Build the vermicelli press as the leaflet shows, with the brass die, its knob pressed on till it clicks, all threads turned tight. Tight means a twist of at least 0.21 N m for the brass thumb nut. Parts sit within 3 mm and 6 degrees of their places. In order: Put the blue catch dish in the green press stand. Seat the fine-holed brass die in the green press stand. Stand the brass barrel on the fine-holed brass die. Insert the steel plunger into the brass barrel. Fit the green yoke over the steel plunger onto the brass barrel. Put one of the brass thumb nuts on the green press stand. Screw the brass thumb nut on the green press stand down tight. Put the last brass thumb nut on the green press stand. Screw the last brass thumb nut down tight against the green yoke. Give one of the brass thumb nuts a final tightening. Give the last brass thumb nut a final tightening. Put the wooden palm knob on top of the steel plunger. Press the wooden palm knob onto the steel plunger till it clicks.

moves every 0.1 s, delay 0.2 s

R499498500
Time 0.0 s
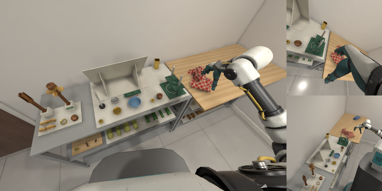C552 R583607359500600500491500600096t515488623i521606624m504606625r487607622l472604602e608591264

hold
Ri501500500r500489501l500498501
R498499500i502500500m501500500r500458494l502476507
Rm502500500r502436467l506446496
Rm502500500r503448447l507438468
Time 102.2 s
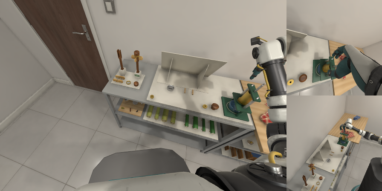C552 R640600362502600496573501568052t515513625i523581626m506580625r490540566l478539560e606587276

R468506509499480498500
R466508509499480498500
R464509509500480499500
R463510508500480499500
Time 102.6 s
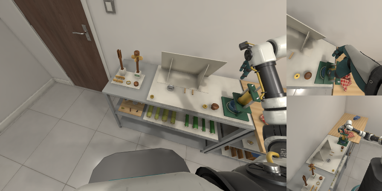C552 R628602366506600496551501586052t515513625i523581626m506580625r490540566l478539560e605589275

R462512507500480498500
R460514507500480498500
R459516507500480498500
R458517506500479498500
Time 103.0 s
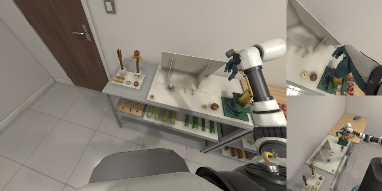C552 R614607370509600497525500597052t515513625i523581626m506580625r490540566l478539560e601595276

R458518505500480498500
R457518504500480498500
R456519503500480499500
R457520502500480499500
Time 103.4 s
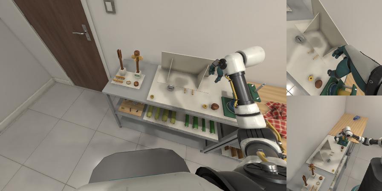C552 R598615372513599500496500600052t515513625i523581626m506580625r490540566l478539560e594603278

R457521501501479498500
R457521501501479498500
R456521501501480499500
R456521501501480499500
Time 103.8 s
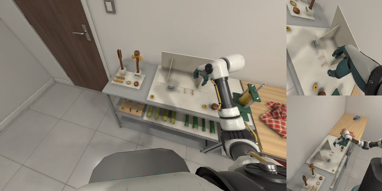C552 R581624374515599505468500595052t515513625i523581626m506580625r490540566l478539560e583612279

R457521500501480499500
R458520500501480499500
R459519500501480499500
R459519500502479499500
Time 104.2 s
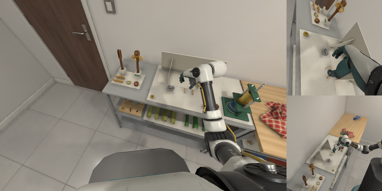C552 R564633375514598510443500582052t515513625i523581626m506580625r490540566l478539560e570619280

R459519500502480499500
R460518500501480499500
R460518500501480499500
R460517501501479499500
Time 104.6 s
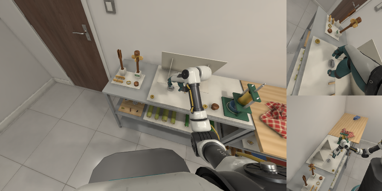C552 R547641376512598516422500563052t515513625i523581626m506580625r490540566l478539560e558622282

R461516501502480500500
R462515502502480500500
R463515502502480500500
R464513503501480500500
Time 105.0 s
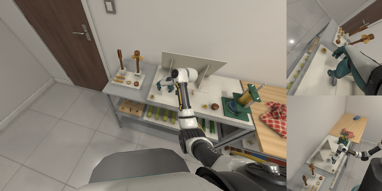C552 R532649377508598520408500538052t515513625i523581626m506580625r490540566l478539560e546623285

R465513503501481500500
R472509502501485500500
R480506501501489500500
R489502500501494500500
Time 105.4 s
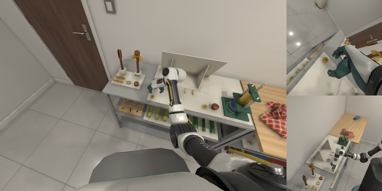C552 R517655379502597523401500512052t515513625i523581626m506580625r490540566l478539560e537620290

hold
hold
hold
R499499499
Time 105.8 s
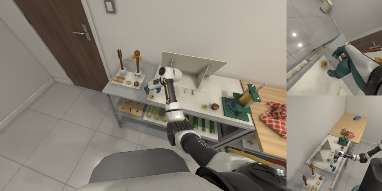C552 R513656379500597524400499504052t515513625i523581626m506580625r490540566l478539560e534618292

hold
R499500500
hold
R500499500
hold
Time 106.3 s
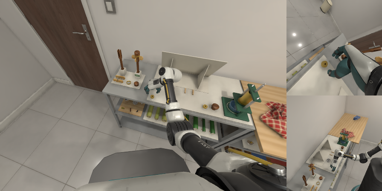C552 R513657379501597524400499504052t515513625i523581626m506580625r490540566l478539560e533618292

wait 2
R500506498t500504500i500498500m500498500
R501515497500499499500t501513498i500494499m500494498r500500498l500500498
R501523497t500505499i500497499m500497499r500500499l501500500
R500523499t500499500i500499500m501500500r500500501
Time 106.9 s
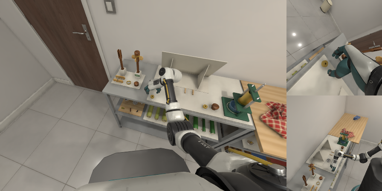C552 R514659379501597524400500504050t515515625i523580626m506579625r490540566l478539560e534618292

R500520499r500500501l500500501
R499514499
R499507499
Rt500499500
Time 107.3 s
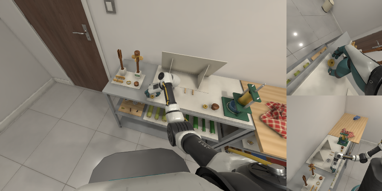C552 R514668379501597524400500503046t515517624i524577625m507578625r490540566l479539560e534619291

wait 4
R499497499
hold
hold
hold
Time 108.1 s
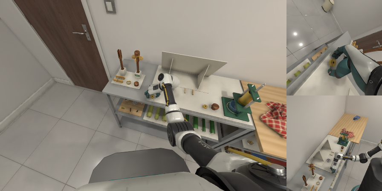C552 R514669379501597524400500503047t515516624i524577625m507578625r490540566l478539560e534619291

Rt500512500i500488500m500489500
hold
Rt500511500i500487500m500488500
Rt500509500i500494500m500493500
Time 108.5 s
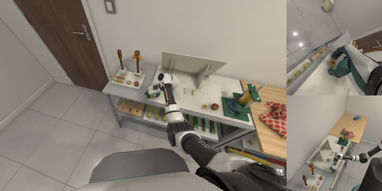C552 R514669379501597524400500503036t515521624i524572626m507573625r490540566l478539560e534619291

Rt500498500i500499500m500498500
Rt501512497i499494498m499496498r500500499l501500499
Rt503525491i498487495m499490495r500500497l501500497
Rt504535485i498483493m499485493
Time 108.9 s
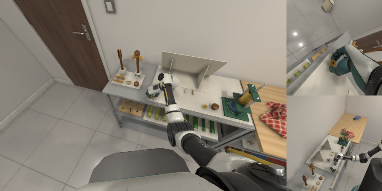C552 R514669379501597524400500503025t515525625i524566626m507566626r490540566l478539560e534619291

R500495499t504533486r500500497
R500489499t504533486i497481493m499484493r500500497l501500497
R504481498500502500500i496481494
R512475495500505500500r500500497
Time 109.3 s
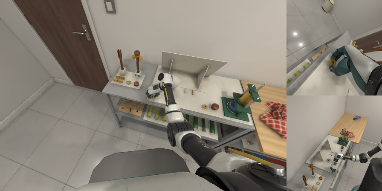C552 R514669379501597524400500503021t515529624i525564625m506565625r490540563l479539557e534619291

R523471492500507500500r500500497l500500498
R533468490500507500500
R539466489500507500500
R540467488500506500500t503532487r500501498l500501498
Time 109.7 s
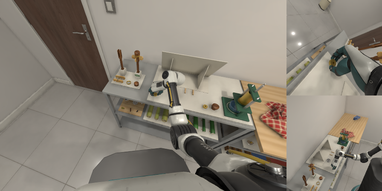C552 R521659377503597524401500510021t515529624i523565626m505565625r491540559l479539554e537621289

R539468486500505500500
R540467485500506500500
R538469485500508500500r499501499l500501499
R535471486500509500500
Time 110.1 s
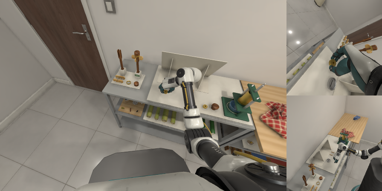C552 R537646372505597524402500519021t515529624i523565626m505565625r491540557l479540552e552622285

R529476489500508500500
R520482492500506500500r500502500l500501500
R511490495
hold
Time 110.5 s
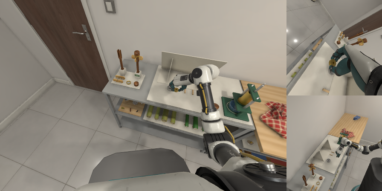C552 R551636367507597524404500530021t515529624i523565626m505565625r490541556l478541551e569620280

Rt502532487r500501499
hold
hold
hold
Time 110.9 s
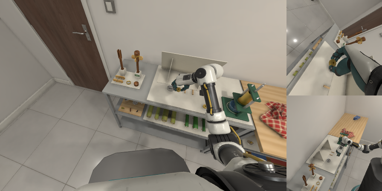C552 R553634366507597523405500531021t515529624i523564626m505565625r490543556l478542551e574618278

B499499501
B497497502
B495494504
B494492505
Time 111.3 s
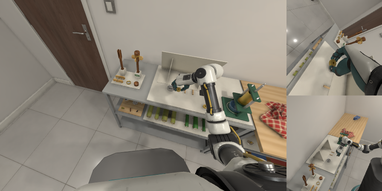C552 R553634366508597523405500531021t514529624i523564626m505565625r490543556l478542551e574618278

B492489507
B489487509
B487484511
B486482512
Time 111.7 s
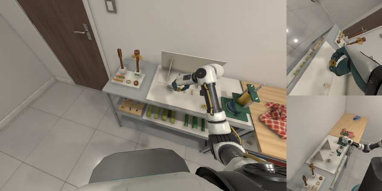C552 R553634366508597523405500531021t514529624i523564626m505565625r490543556l478542551e574618278

B485480513
B483478515
B481476516
B479474517
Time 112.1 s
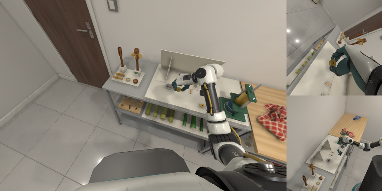C552 R553634366508597523405500531021t514529624i523564626m505565625r490543556l478542551e573618278

B477472519
B476470520
B476468521
B474467522
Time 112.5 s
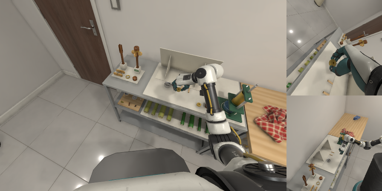C552 R553634366508597523405500531021t514529624i523564626m505565625r490543556l478542551e573618278

B474466523
B472464524
B472463525
Ri498480493m501485494 B470462526
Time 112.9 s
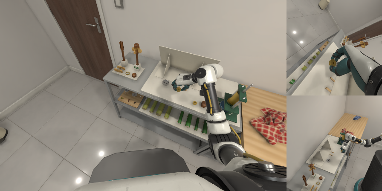C552 R553634366508597523405500531021t514529624i523564626m505565625r490543556l478542551e572618279

B470461526
B469460526
B469459527
B468459528
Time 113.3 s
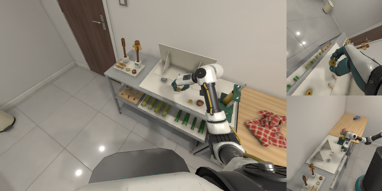C552 R553634367508597523405500531020t513529624i525563626m507565625r490543556l478542551e572618279

B468459527
B468459527
Rt506531488i495483493 B468459527
B469459527
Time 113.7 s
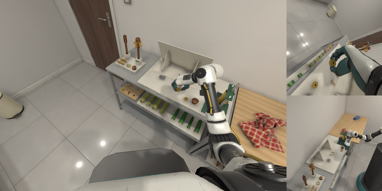C552 R553634366508597523405500531020t512529624i525563626m507566625r490543556l478542551e572618279

Rt507530488m499485494 B469459527
Rt507531487 B468459527
Rt507533486i498481492m499484493 B469460527
B470461526
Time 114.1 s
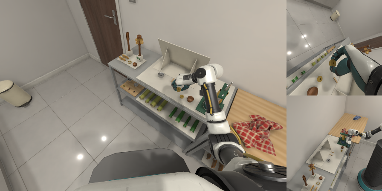C552 R553634366508597523405500531021t513528624i523564626m507565625r490543556l478542551e572618279

B471462525
B472464524
B472464524
B473466523
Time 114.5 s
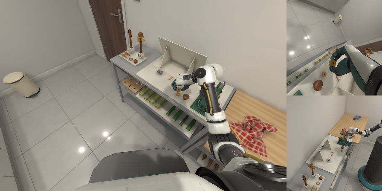C552 R552634367508597523405500531021t514529624i525563625m506565625r490543556l478542551e572618279

B474467522
B475468521
B477470520
B478472519
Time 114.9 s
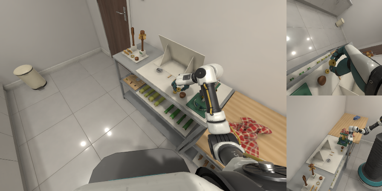C552 R552634367507597523405500531021t514529624i525563625m506565625r490543556l478542551e572618279

B480474518
B481476516
B483478515
B484481513
